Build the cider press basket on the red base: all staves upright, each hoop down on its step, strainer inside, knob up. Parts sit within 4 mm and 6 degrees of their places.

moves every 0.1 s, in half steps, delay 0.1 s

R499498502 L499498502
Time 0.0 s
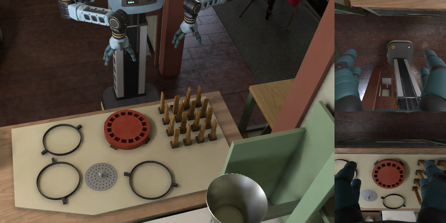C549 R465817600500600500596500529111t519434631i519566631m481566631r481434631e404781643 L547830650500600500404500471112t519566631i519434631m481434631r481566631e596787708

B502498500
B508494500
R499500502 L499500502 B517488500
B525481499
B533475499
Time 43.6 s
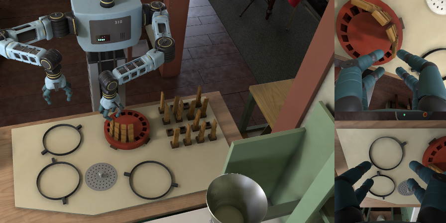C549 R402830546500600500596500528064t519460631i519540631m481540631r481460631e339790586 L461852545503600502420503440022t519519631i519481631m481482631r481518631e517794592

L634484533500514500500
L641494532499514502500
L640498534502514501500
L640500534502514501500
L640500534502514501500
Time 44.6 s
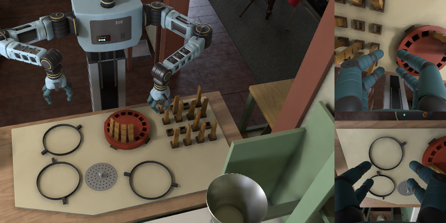C549 R402830546500600500596500528064t519460631i519540631m481541631r481460631e339790586 L516849556501600500410501457022t519519631i519481631m481481631r481519631e559791616

L640500534500514500500
L640500534500514500500
L638500533500514500500
L637504532500514500500
L624514529500512500500
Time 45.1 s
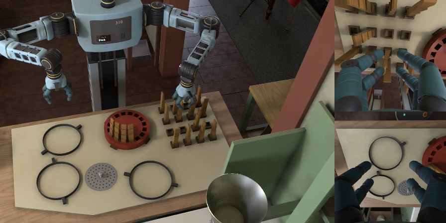C549 R402830546500600500596500528064t519460631i519540631m481540631r481460631e339790586 L545850562500600500406500466022t519519631i519481631m481481631r481519631e570792634

L598528523500510500500
L564534517501508498500
L533524510
hold
hold
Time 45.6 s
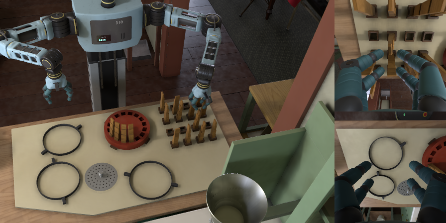C549 R403830546500600500596500528064t519460631i519541631m481541631r481460631e339790586 L562855566500600500404500472022t519519631i519481631m481481631r481519631e573795641

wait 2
L499500502
hold
L496500500
L496500500
hold
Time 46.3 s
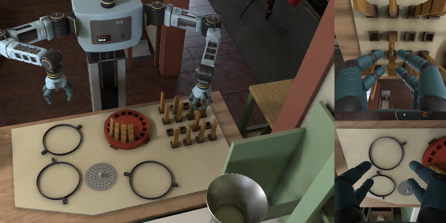C549 R403830546500600500596500528064t519460631i519540631m481541631r481460631e339790586 L562855566500600500404500472022t519519631i519481631m481481631r481519631e573795642

hold
hold
L498512503499496502500t500495500i500505500m500505500r500495500
L496524502499492502500
L496536502500488500500t500495500m500506500r500494500
L496538502498490499500t500495500i500505500m500506500r500494500e499506495
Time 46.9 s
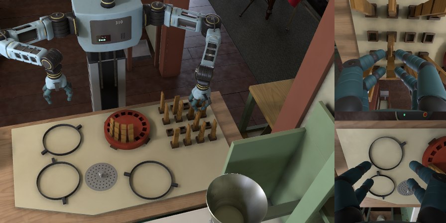C549 R403830546500600500596500528064t519460631i519541631m481541631r481460631e339790586 L561857566500600500405500470014t519515631i519485631m481485631r481515631e573795641

L498532503t500495500i500505500m500506500r500495500e499504495
L498522503498496499500t500495500i500505500m500506500r500494500e499502497
L499512502500498500500t500495500i500505500m500506500r500494500e499500497
Lt500500499i500499500m500505500r500494500
L499502502t500493497i500510496m500509496r500491496
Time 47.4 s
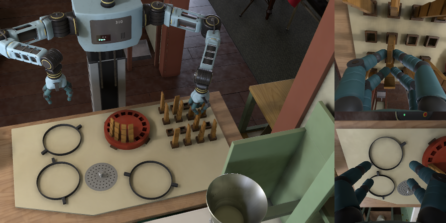C549 R402830547500600500596500528064t519460631i519541631m481541631r481460631e339790586 L561863566500600500406500466005t519510632i519488632m481493631r481507631e573796641

Lt500482490i500528484m500525484r500475484
Lt500473483i500540470m500537469r500463469
L501496503t500471480i500542465m500539465r500462465
L501480503r500462466
L496460502t500472482
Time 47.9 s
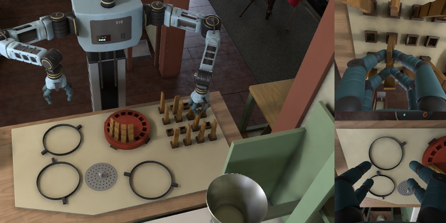C549 R403830546500600500596500528064t519460631i519540631m481541631r481460631e339790586 L561863566500600500406500466001t519507630i519490631m481495630r481504630e572796641

L479436499
L455422497500502500500
L419436492
L386460489501504498500
L366484486
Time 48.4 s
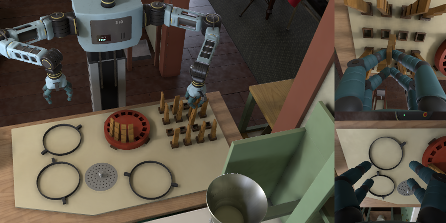C549 R403830547500600500596500528064t519460631i519541631m481541631r481460631e339790586 L553851565500600500406500467001t519507630i519490631m481495630r481504630e572793640

L358494486
L356498485500502500500e465490426
L356498485500502500500
L356498485500504500500
L357498487
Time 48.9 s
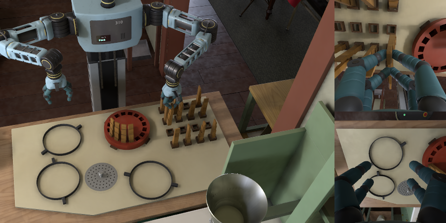C549 R402830546500600500596500528064t519460631i519541631m481541631r481460631e339790586 L524850561502600501405502468001t519507630i519490631m481495630r481504630e566792627

L357500487500504500500
L357500487
L356500485500504500500
L356498485
L358498486500502500500
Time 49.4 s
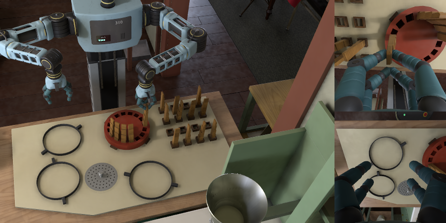C549 R402830546500600500596500528064t519460631i519540631m481541631r481460631e339790586 L494850558503600501404503471001t519507630i519490631m481495630r481504630e553791609

L358498486498502499500
L363500484498502499500
L368502483498504499500
L390502482
L412504483
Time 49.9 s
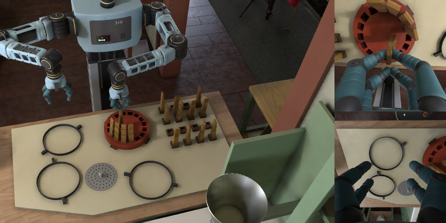C549 R402830546500600500596500528064t519460631i519540631m481541631r481460631e339790586 L466850554504600502404505473001t519507630i519490631m481495630r481504630e530791596

L443510487t500473483i500542465
L466514491
L483514497
hold
hold
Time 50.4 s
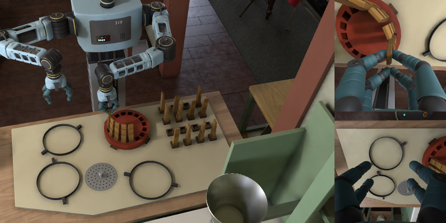C549 R402830546500600500596500528064t519460631i519540631m481541631r481460631e339790586 L455852552504600501404504473001t519507630i519490631m481495630r481504630e518793592

L503500502499500502500
L503498502
hold
L501500503
L501504503499498502500
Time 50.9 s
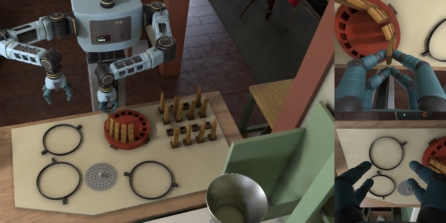C549 R402830546500600500596500528064t519460631i519541631m481541631r481460631e339790586 L455852552503600501404504473001t519507630i519490631m481495630r481504630e518793592

L499508502
L502510501
L502512501i500542464
L501512503
L501514503
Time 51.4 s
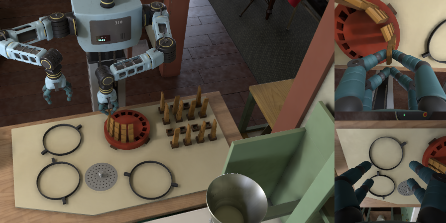C549 R402830546500600500596500528064t519460631i519540631m481541631r481460631e339790586 L455855551503600501404503472001t519507630i519490631m481495630r481504630e518794592

L501514503500500500500
L502514504
L502512504
L502514504t500476485i500540468m500536470r500465471
L502514504t500488494i500521489m500518489r500482489
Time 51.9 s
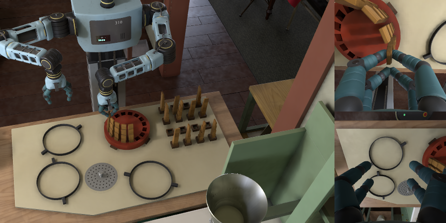C549 R402830546500600500596500528064t519460631i519540631m481541631r481460631e339790586 L455858551503600501404503472001t519507630i519490631m481495630r481504630e518795592

L502514504t500501500i500499500m500499500r500501500
L501510503t500503500i500497500m500497500r500503500
L501506503t500504500i500496500m500496500r500504500
Lt500505500i500495500m500493500r500507500
Lt500505501
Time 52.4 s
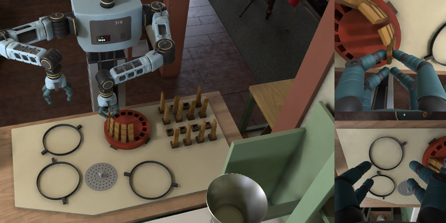C549 R402830546500600500596500528064t519460631i519540631m481541631r481460631e339790586 L455860551503600501404503472009t519511630i519486631m481492631r481508630e517797592

Lt500503501i500499500m500495501r500506501
hold
Lm500498500
Lr500501500
L502498504
L504498505
hold
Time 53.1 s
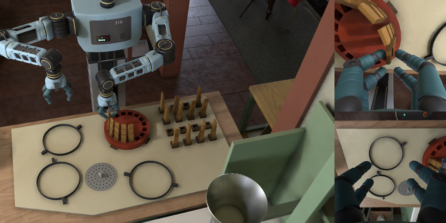C549 R402830546500600500596500528064t519460631i519540631m481541631r481460631e339790586 L455860552503600501404503472015t519515631i519484631m481485631r481515631e517797592

hold
hold
hold
L503474502t500504500i500497500m500496500r500504500
L510450503
L541436501i500497500
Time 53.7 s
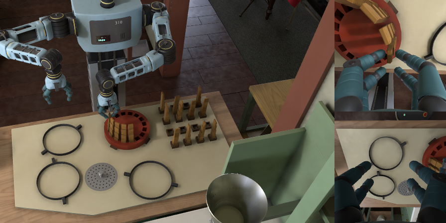C549 R402830546500600500596500528064t519460631i519540631m481541631r481460631e339790586 L455858552503600501404503472017t519517631i519483631m481484631r481516631e518796592

L581442501
L617460499
L637480500502500501500
L647492499
L649498500
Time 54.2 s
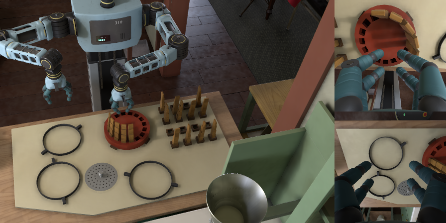C549 R402830546500600500596500528064t519460631i519540631m481540631r481460631e339790586 L474849551502600501404502472022t519519631i519481631m481481631r481519631e531792596

L649498500500500500500e592494557
L649500500
L649500500
L649500500500500500500
L650500498
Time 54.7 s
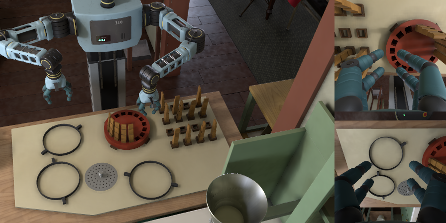C549 R402830546500600500596500528064t519460631i519540631m481540631r481460631e339790586 L504849550501600501404502472022t519519631i519481631m481481631r481519631e551791608

L650500498
L649500500500500500500
L647498499
L647498499
L647500499
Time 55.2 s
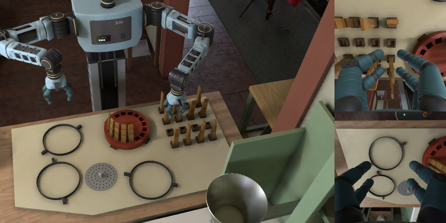C549 R402830546500600500596500528064t519460631i519541631m481541631r481460631e339790586 L535849549500600501404501472022t519519631i519481631m481481631r481519631e562792619

L647504499498500499500
L642510500
L616522501497500501500
L585532501
L547530500e498508496
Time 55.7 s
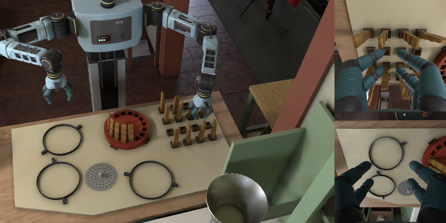C549 R403830546500600500596500528064t519460631i519540631m481540631r481460631e339790586 L563852548499600500404500472022t519519631i519481631m481481631r481519631e566794625

L521516501e498500492
hold
hold
hold
hold
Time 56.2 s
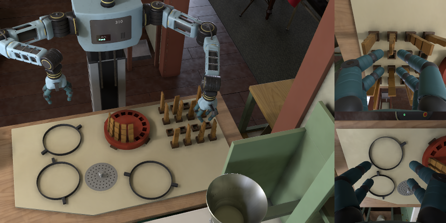C549 R402830546500600500596500528064t519460631i519540631m481541631r481460631e339790586 L567855548500600500404500472022t519519631i519481631m481481631r481519631e566795625

hold
L499500502
L497500501
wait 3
L498512503t500495500i500505500m500505500r500495500
L498524503
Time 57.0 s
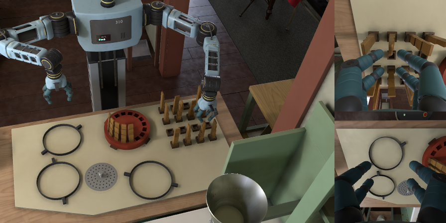C549 R403830546500600500596500528064t519460631i519540631m481541631r481460631e339790586 L567855548500600500404500472022t519519631i519481631m481481631r481519631e565795625

L498536503t500495500i500505500m500505500r500495500
L498538503t500495500i500505500m500505500r500495500
L498532503t500495500i500505500m500505500r500495500
L499522502t500495500i500505500m500505500r500495500
L499512502t500495500i500505500m500505500r500495500
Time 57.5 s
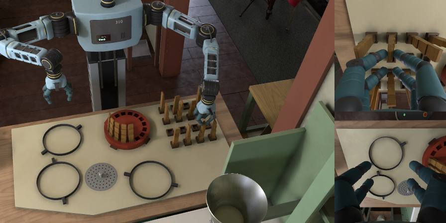C549 R403830546500600500596500528064t519460631i519541631m481541631r481460631e339790586 L566862548500600500404500472007t519511631i519488631m481489631r481511631e565797625

Lt500500499i500500499m500505500r500495500
Lt500501499i500500499m500505500r500495500
Lt500493497i500512495m500508496r500492496
Lt500480491i500529485m500524485r500476485
L501496503t500471483i500540471m500536470r500463470
